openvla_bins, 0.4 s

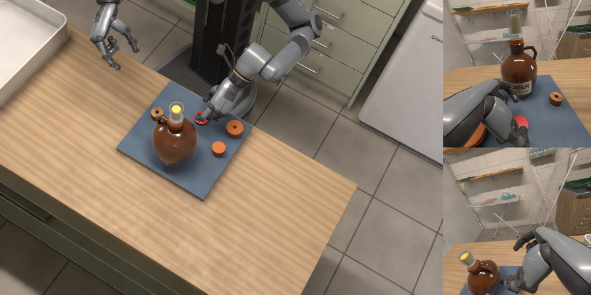R -251 -236 1446, 50 73 47, -67 67 -31, 35, tips 17 11 123, 27 81 125, 6 44 74, -13 40 67. L -55 -113 1650, -57 27 78, 22 -86 46, 30, tips 17 -13 117, 27 -77 112, 6 -44 74, -13 -40 66. Camera 1476, 10 -47 -88

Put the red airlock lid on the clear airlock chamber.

128 128 128 128 128 128 92 128 128 128 128 128 128 128 128 128 128 128 128 125 138 147 134 133 127 90 128 127 125 128 128 128 128 128 128 128 127 128
